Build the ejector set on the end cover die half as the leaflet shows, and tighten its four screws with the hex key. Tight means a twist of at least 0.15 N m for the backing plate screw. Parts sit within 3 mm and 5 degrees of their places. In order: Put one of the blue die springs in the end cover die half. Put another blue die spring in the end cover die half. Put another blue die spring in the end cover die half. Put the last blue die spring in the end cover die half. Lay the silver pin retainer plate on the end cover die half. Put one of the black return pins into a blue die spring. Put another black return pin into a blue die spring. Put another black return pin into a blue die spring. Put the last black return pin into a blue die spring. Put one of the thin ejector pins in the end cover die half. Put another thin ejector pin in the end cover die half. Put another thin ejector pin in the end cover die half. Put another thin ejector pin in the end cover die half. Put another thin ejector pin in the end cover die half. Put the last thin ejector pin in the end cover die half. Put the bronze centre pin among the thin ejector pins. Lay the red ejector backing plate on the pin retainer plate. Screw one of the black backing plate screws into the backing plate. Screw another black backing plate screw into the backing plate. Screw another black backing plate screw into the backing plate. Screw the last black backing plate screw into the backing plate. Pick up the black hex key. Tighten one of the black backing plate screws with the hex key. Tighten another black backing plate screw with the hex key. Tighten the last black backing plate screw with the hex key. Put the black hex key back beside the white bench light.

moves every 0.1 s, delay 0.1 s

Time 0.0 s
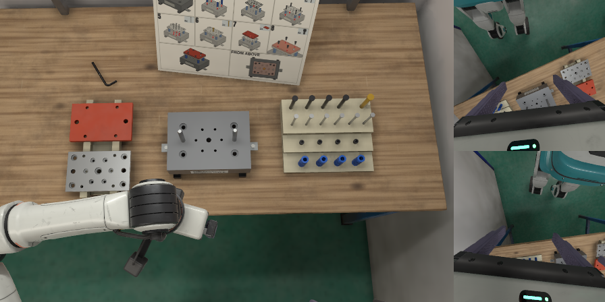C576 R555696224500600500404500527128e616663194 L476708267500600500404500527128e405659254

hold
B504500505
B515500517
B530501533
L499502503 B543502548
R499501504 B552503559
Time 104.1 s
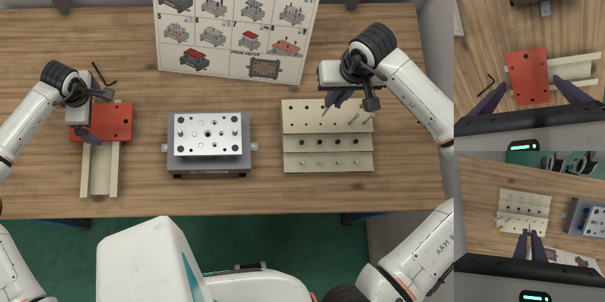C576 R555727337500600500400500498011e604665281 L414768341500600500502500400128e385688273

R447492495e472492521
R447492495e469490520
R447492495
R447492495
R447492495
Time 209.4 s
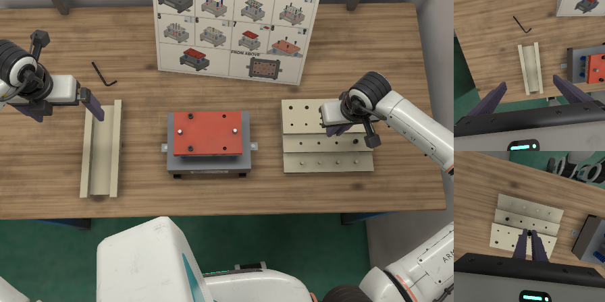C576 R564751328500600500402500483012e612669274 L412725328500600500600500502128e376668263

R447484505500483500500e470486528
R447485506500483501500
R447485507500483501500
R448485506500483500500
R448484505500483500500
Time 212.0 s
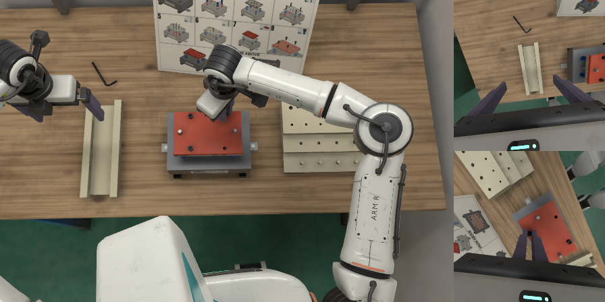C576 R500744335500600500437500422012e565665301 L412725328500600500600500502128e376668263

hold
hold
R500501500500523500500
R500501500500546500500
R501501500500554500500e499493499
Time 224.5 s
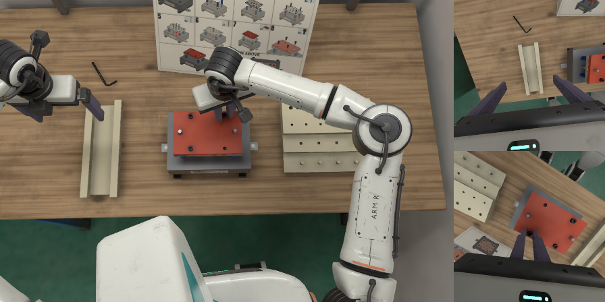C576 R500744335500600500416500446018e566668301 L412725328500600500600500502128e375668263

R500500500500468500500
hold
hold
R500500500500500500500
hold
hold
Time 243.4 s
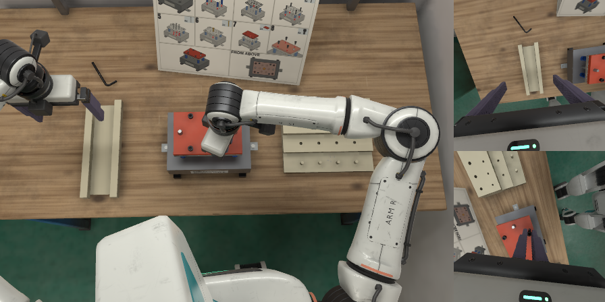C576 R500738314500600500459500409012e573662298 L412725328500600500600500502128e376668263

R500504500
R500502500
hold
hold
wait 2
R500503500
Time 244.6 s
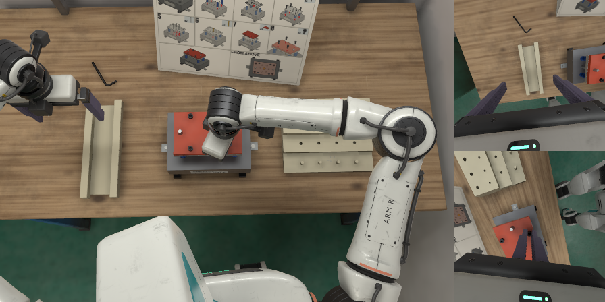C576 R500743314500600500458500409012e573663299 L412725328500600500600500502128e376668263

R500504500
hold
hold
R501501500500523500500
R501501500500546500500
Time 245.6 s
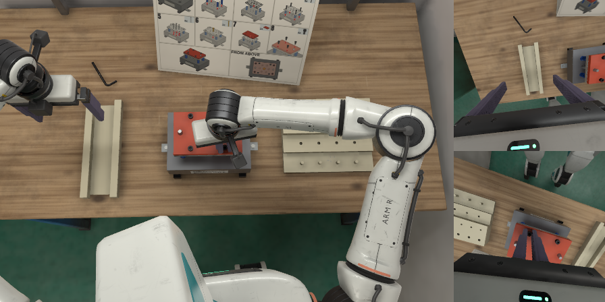C576 R500744314500600500400500502012e572660298 L412725328500600500600500502128e376668263

R500501500500555500500
R500501500500555500500
R500501500500555500500e498492498
R500501500500555500500
R500501500500555500500
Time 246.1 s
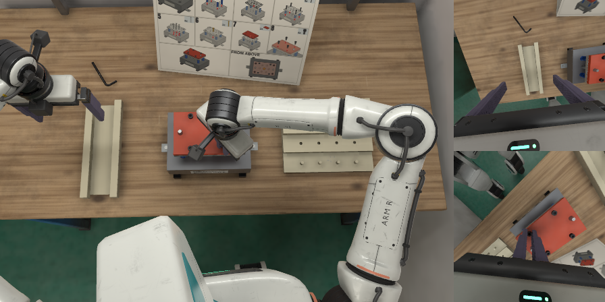C576 R500744314500600500451500587012e570656297 L412725328500600500600500502128e376668263

R500501500500555500500e497491498
R500501500500555500500
R500501500500555500500
R500501500500555500500e496489496
R500501500500554500500
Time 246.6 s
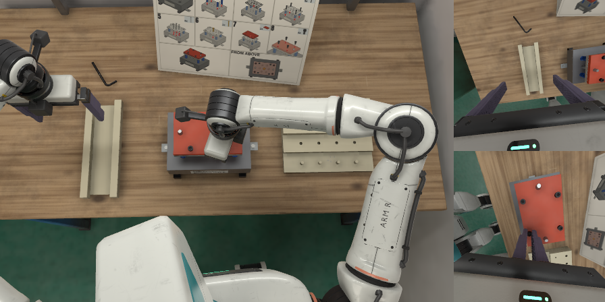C576 R500744314500600500550500587012e568651296 L412725328500600500600500502128e376668263

R500501500500554500500
R500501500500555500500
R500501500500555500500e492486495
R500501500500555500500
R500501500500555500500
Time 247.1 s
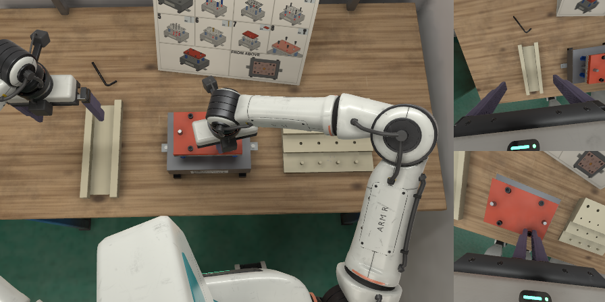C576 R500744314500600500600500491012e565644294 L412725328500600500600500502128e376668263

R500501500500555499500
R500501500500555499500
R500501500500555500500e495493497
R500501500500554500500
R500501500500554500500
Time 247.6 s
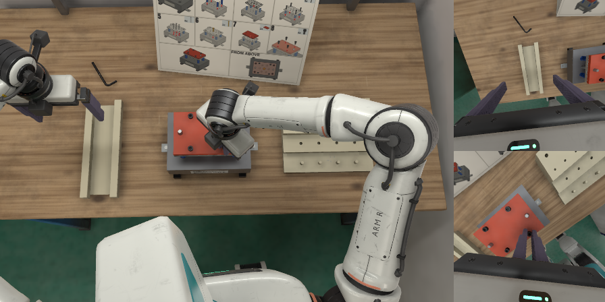C576 R500744314500600500544500410012e561639291 L412725328500600500600500502128e376668263

R500501500500551499506
R500501500500534499500
R500501500500511500500
R500501500500481500500
R500501500500457500500
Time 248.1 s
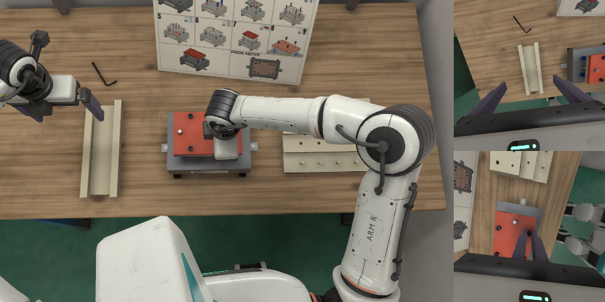C576 R500744314500600500517500401018e559636290 L412725328500600500600500502128e376668263

R500499500500446500500
R500499500500445500500
R500500501500445500500
R500500501500445500500
R500500500500445500500
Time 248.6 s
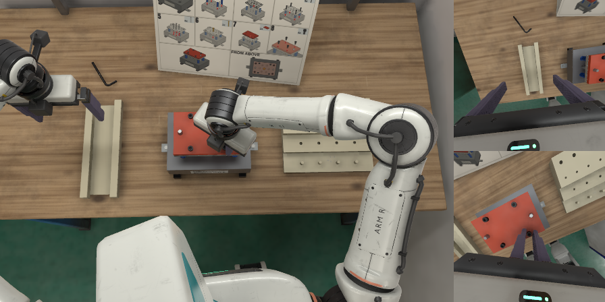C576 R500744314500600500593500463018e565644294 L412725328500600500600500502128e376668263

R500500500500445500500
R500500500500445501500
R500500500500445501500e506510503
R500501500500445500500
R500500500500445500500
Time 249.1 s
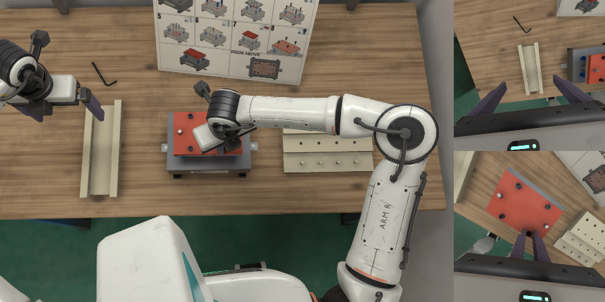C576 R500744314500600500579500562018e568651296 L412725328500600500600500502128e376668263

R500500500500445500500
R500500500500445500500e502509503
R500500500500445500500
R500500500500445500500
R500501500500445500500e502507502
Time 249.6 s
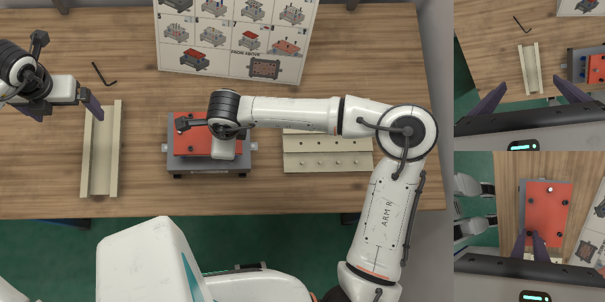C576 R500744314500600500487500599018e571656297 L412725328500600500600500502128e376668263

R500501500500445500500
R500500500500445500500
R500500500500445500500
R500500500500445500500
R500500500500445500500e500505501
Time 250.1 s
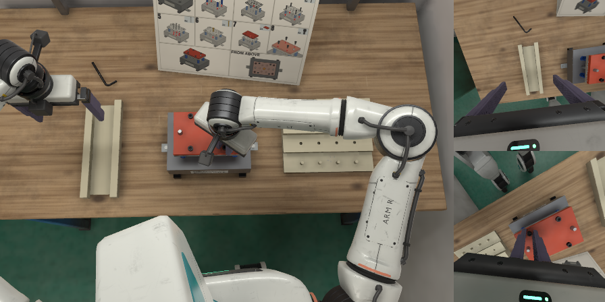C576 R500744314500600500408500539018e572661298 L412725328500600500600500502128e375667263

R500500500500445499500
R500500500500445499500
R500500500500445500500
R500500500500445500500e502503500
R500500500500444500500
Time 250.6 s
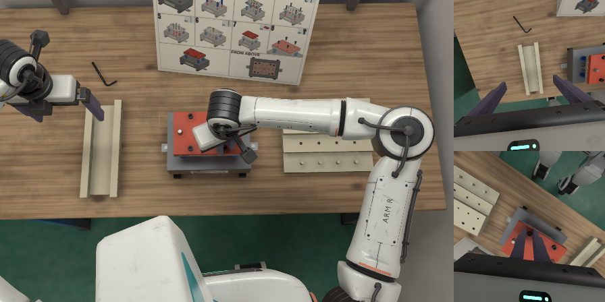C576 R500744314500600500419500441018e573664299 L412725328500600500600500502128e375668263

R499500500500448500500
R500500500500468500500
hold
hold
R500500500500500500500
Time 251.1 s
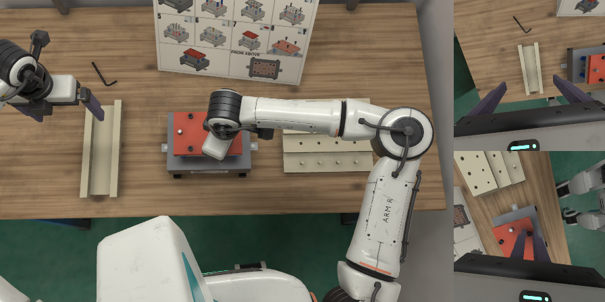C576 R500744314500600500458500409018e573665299 L412725328500600500600500502128e376668263

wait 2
R500500500500503500492
R500500500500509500500
R500500500500527500500
R500500500500545500500e498492499
R500500500500552500500
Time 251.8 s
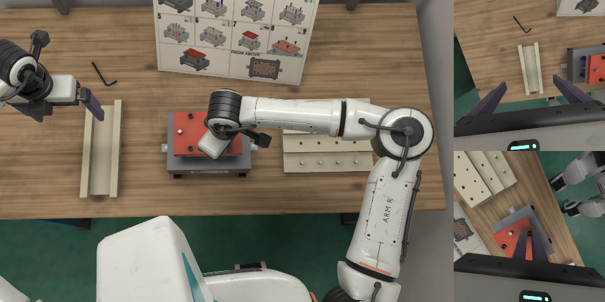C576 R500744314500600500426500432012e573664299 L412725328500600500600500502128e376668263

R500500500500554500497
R500500500500555500497
R500500500500554500497
R500500500500554500500e497493499
R500500500500554500500
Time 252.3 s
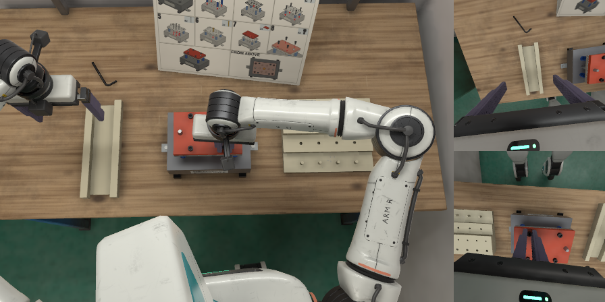C576 R500744314500600500404500527012e572661298 L412725328500600500600500502128e376668263

R501500500500554500500
R501500500500555500500e499492498
R501500500500555500500
R501500500500554500500
R501500500500554500500e497491498
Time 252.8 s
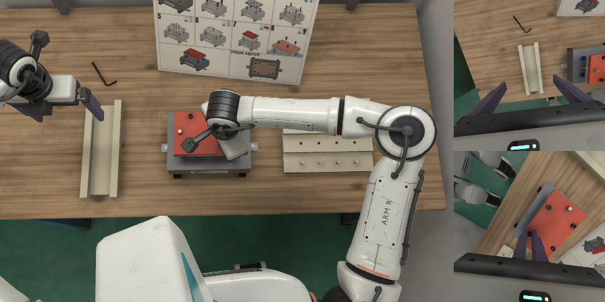C576 R500744314500600500473500596012e571657298 L412725328500600500600500502128e375668263

R501500500500554500500
R501500500500554500500
R501500500500554500500e495489497
R501500500500554499500
R501500500500555499500
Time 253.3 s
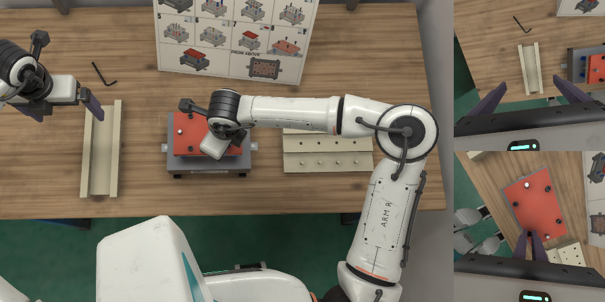C576 R500744314500600500568500573012e569652296 L412725328500600500600500502128e376668263

R501500500500555500500
R501500500500554500500
R500500500500554499500e492487496
R500500500500554499500
R500500500500554499500
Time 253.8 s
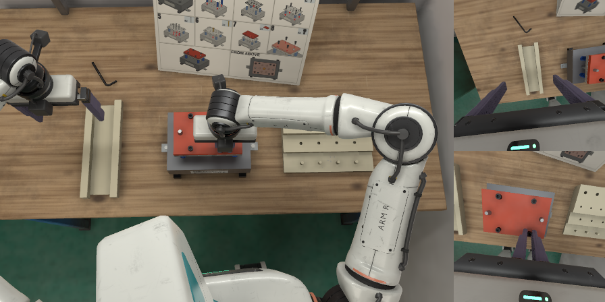C576 R500744314500600500595500470012e566646294 L412725328500600500600500502128e376667263

R500500500500554500500
R500500500500554500500e491486494
R500500500500554499500
R500500500500554499500
R500500500500551500506
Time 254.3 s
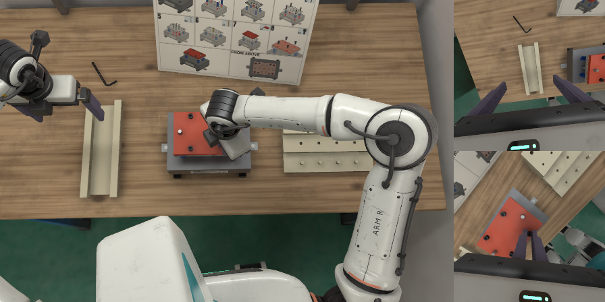C576 R500744314500600500525500403012e561639291 L412725328500600500600500502128e376668263

R500500500500534500500
R500500500500511500500
R500500500500481500500
R500500500500457500500
R500500500500446500500
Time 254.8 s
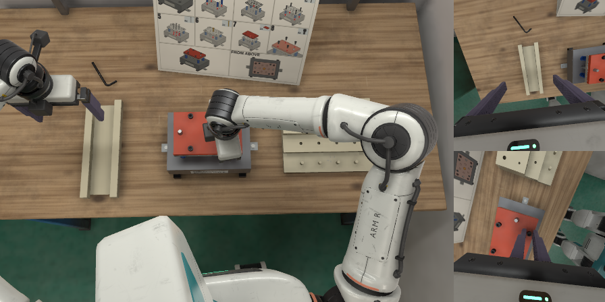C576 R500744314500600500535500406018e561640292 L412725328500600500600500502128e376668263

R500500500500445500500
R500500500501445500500
R500500501501445500500e507510504
R500501500500445500500
R500500500500445500500
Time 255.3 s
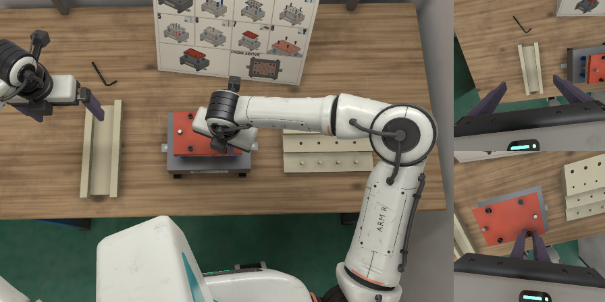C576 R500744314500600500600500493018e566647295 L412725328500600500600500502128e375668263

R501500500500445500500
R500500500500445500500
R500500500500445500500e504509503
R500500500500445500500
R500500500500445500500
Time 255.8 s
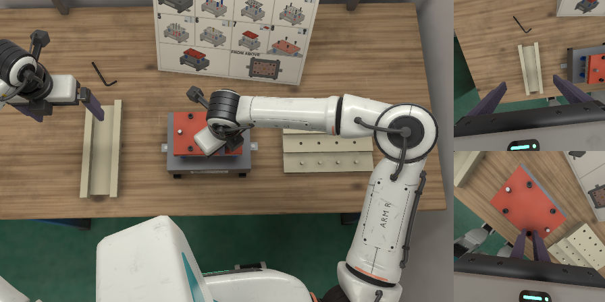C576 R500744314500600500565500576018e569653296 L412725328500600500600500502128e375667263

R500501500500445500500
R500500500500445500500e502508502
R500500500500445500500
R500500500500445500500
R500501500500445500500e501507502
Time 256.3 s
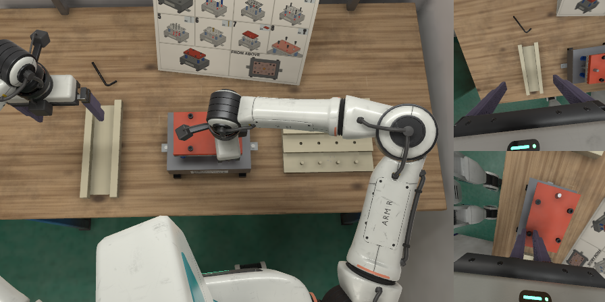C576 R500744314500600500467500594018e571658298 L412725328500600500600500502128e375668263

R500500500500445500500
R500500500500445500500
R500500500500445499500
R500500500500445499500e500505501
R500500500500444500500
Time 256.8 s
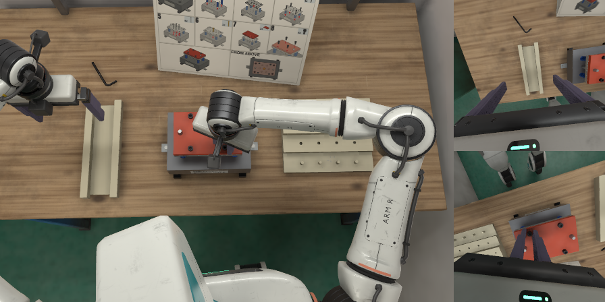C576 R500744314500600500400500509018e572662299 L412725328500600500600500502128e375668263

R500500500500445500500
R500500500500445500500
R500500500500445500500e499504501
R500500500500445500500
R500500500500449500500
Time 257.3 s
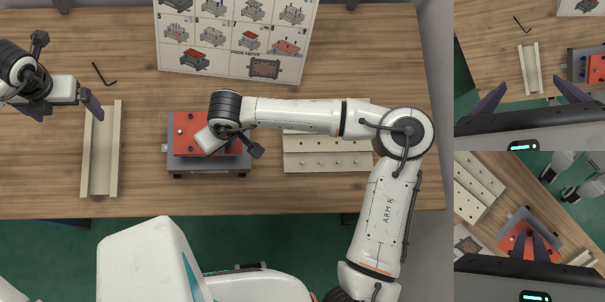C576 R500744314500600500433500425018e573665299 L412725328500600500600500502128e376668263

R500500500500468500500
R500500500500488499500
R500500500
hold
R500500500500501500491
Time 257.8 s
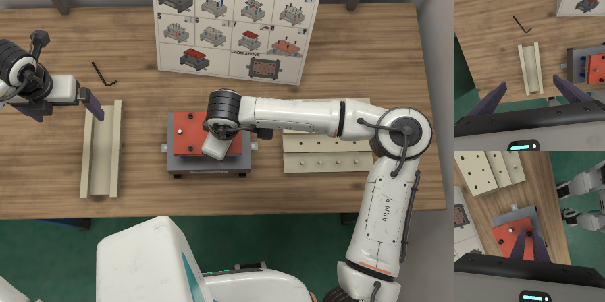C576 R500744314501600500458500409018e573666299 L412725328500600500600500502128e376668263

R500500500500503500500
R500500500500509500500
R500500500500527500500e500495499
R500500500500545500500
R500500500500552500500
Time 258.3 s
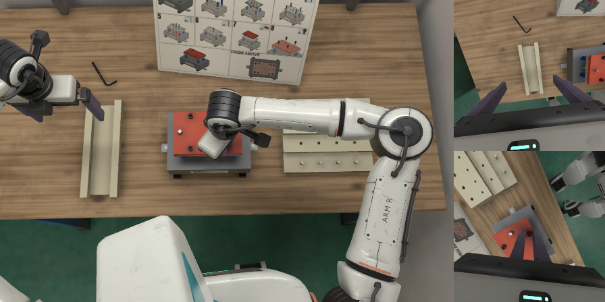C576 R500744314500600500426500432018e573664299 L412725328500600500600500502128e376668263

R500500500500554500500
R500500501501554500500e499493499
R500500501501554500500
R500500501500555500500e500491498
R501500501500555500500
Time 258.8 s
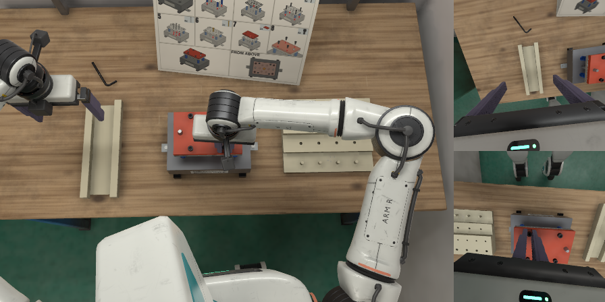C576 R500744314500600500404500527012e572661298 L412725328500600500600500502128e376668263

R501500501500554500500
R501500501500554500500
R501500500500554500500e498491498
R501500500501554499500
R501500500500555499500
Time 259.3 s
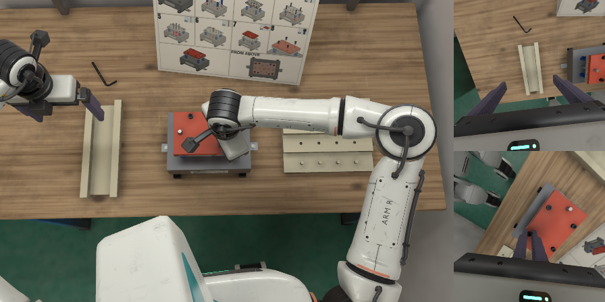C576 R500745314500600500473500596012e571657298 L412725328500600500600500502128e376667263

R501500500500555500500
R501500500500554500500e497490497
R501500500500554500500
R501500500500554499500
R501500500500554499500
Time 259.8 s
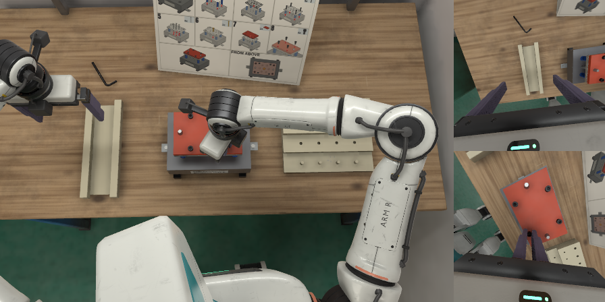C576 R500745314500600500575500566012e569653296 L412725328500600500600500502128e376668263

R501500500500554500500e494488497
R501500500500554500500
R501500500500554499500
R500500500500554499500
R500500500500555500500
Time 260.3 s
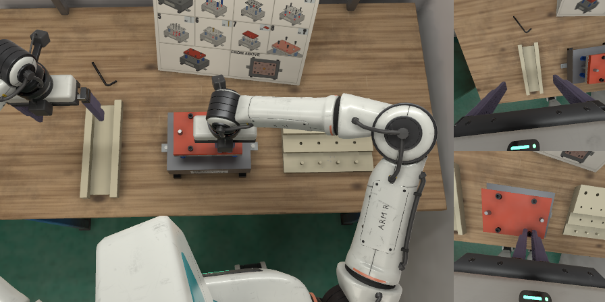C576 R500745315500600500595500470012e566647295 L412725328500600500600500502128e376667263

R500500500500555500500e492486494
R500500500500554499500
R500500500500554499500
R500500500500554500500
R500500500500551500506
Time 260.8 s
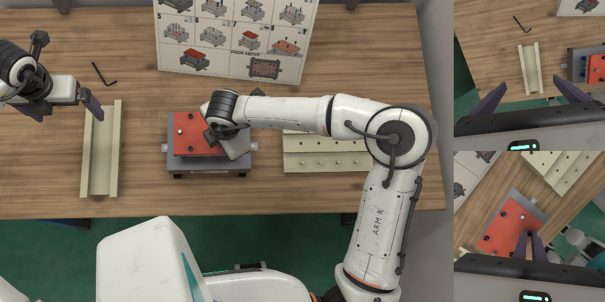C576 R500745314500600500525500403012e562640292 L412725328500600500600500502128e376668263

R500500500500533500500
R500500500500510500500
R500500500500481500500
R500500500500457500500
R500500500500447500500
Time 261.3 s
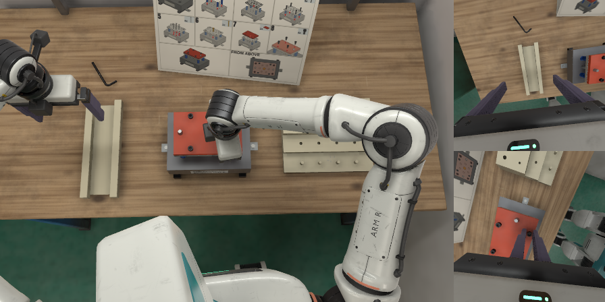C576 R500745314500600499545500411018e562641292 L412725328500600500600500502128e376668263

R500500500500445500500
R500500500500445500500e507511505
R500500500501445500500
R500500500501445500500
R500501500500445500500
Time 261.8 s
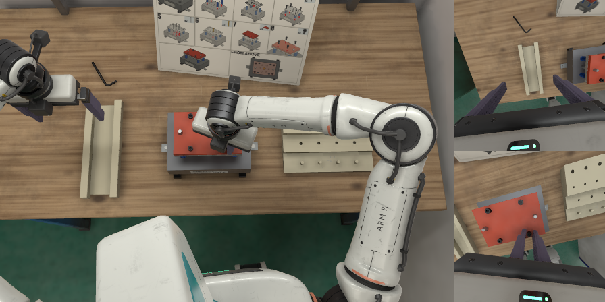C576 R500745314500600500600500494018e567647295 L412725328500600500600500502128e375668263

R500500500500445500500
R500500500500445500500e505509503
R500500500500445500500
R500500500500445500500
R500501500500445500500
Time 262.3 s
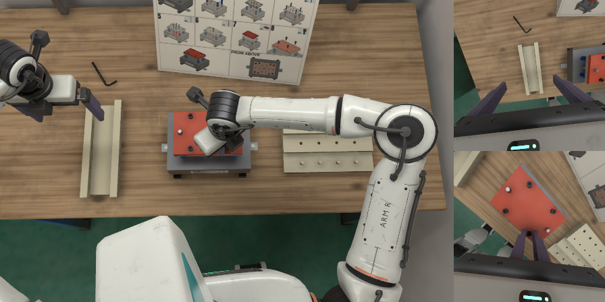C576 R500745314500600500564500576018e569653297 L412725328500600500600500502128e375667263

R500500500500445500500
R500500500500445500500e503506501
R500500500500445500500
R500500500500445500500
R500500500500445500500
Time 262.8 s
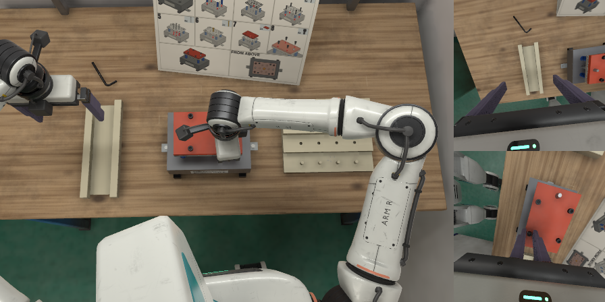C576 R500745314500600500457500590018e571658298 L412725328500600500600500502128e375668263

R500500500500445500500
R500500500500445499500e501504501
R500500500500445499500
R500500500500445500500
R500501500500445500500
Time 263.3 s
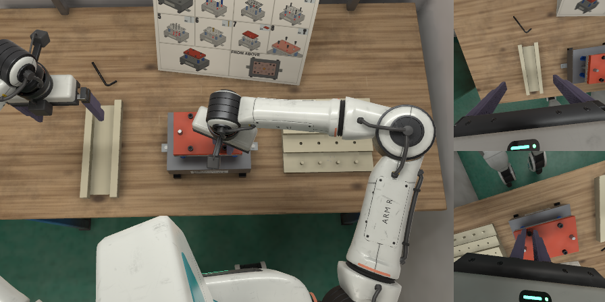C576 R500745314500600500402500520018e572662299 L412725328500600500600500502128e376668263

R500500500500445500500e500504501
R500500500500445500500
R500500500500445500500
R500500500500444499500
R500500500500448499500
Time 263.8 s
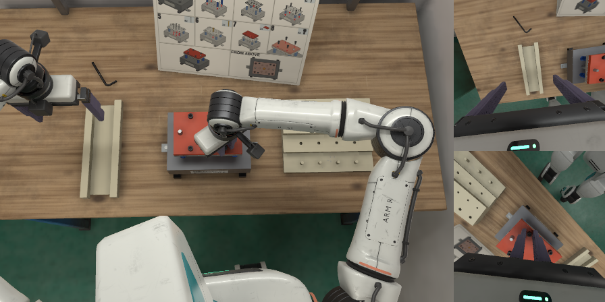C576 R500745314500600500434500425018e573665299 L412725328500600500600500502128e375667263

R500500500500468500500
R500500500500489500500
Re500496499
hold
hold
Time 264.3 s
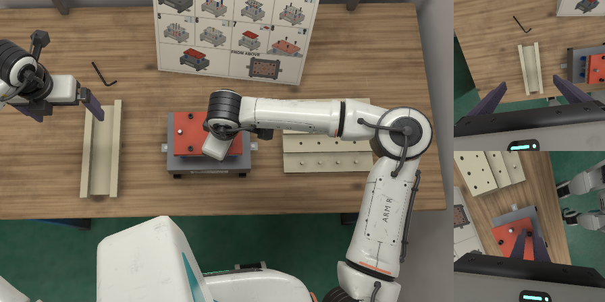C576 R500745314500600500458500409018e573666299 L412725328500600500600500502128e376668263

R500500500500503500491
R500500500500509500500
R500500500500526500500
R500500500500542500500
R500500500500550500500
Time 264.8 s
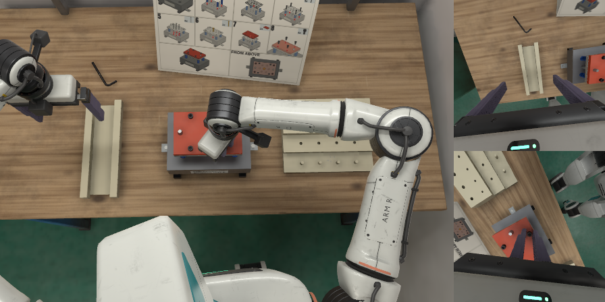C576 R500745314500600500421500438012e573665299 L412725328500600500600500502128e376668263

R500500500500552500500e499493499
R500500500500552500500
R500500500500551500500
R500500500500551500500
R500500500500552500500e498493499
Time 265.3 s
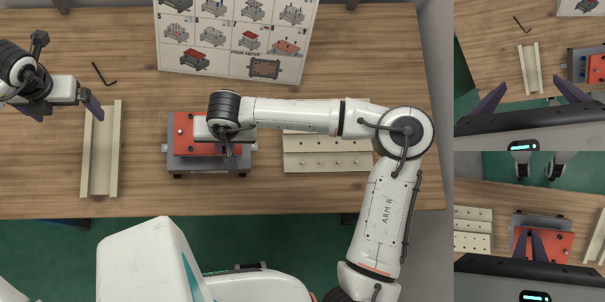C576 R500745314500600500402500521012e572662299 L412725328500600500600500502128e376668263

R501500500500552500500
R501500500500552500500
R501500500500552500500e498492498
R501500500500552500500
R501500500500552500500
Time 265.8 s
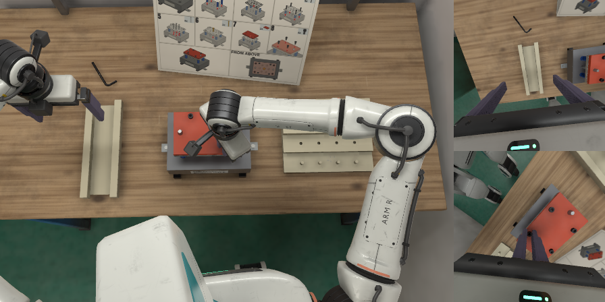C576 R500745314500600500472500596012e571658298 L412725328500600500600500502128e375668263

R501500500500551500500
R501500500500551500500e496491498
R501500500500552499500
R501500500500552499500
R501500500500552500500
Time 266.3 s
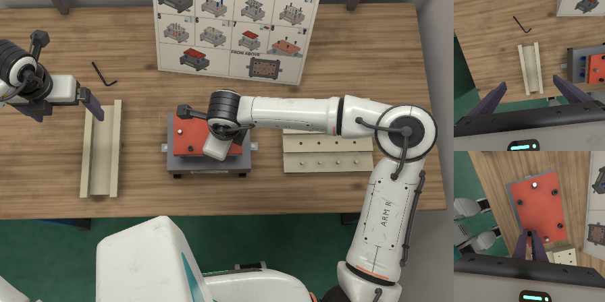C576 R500745314500600500564500577012e570654297 L412725328500600500600500502128e376668263

R501500500500552500500e496489497
R501500500500551500500
R500500500500551499500
R500500500500552499500
R500500500500552500500
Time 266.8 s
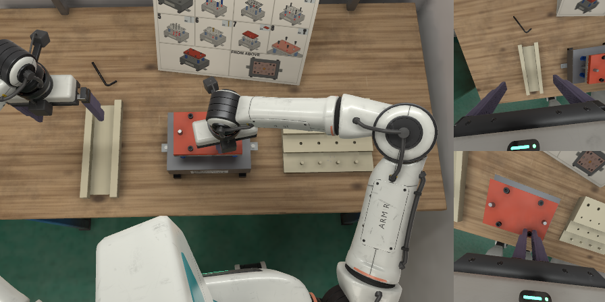C576 R500745314500600500600500500012e567649296 L412725328500600500600500502128e376668263

R500500500500551500500e493487495
R500500500500551500500
R500500500500552500500
R500500500500552500500
R500500500500548499515
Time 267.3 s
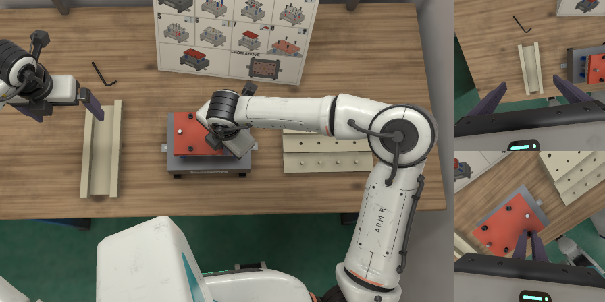C576 R500745314500600500557500418012e564643293 L412725328500600500600500502128e376668263

R500500500500530499508
R500500500500511500500
hold
hold
hold
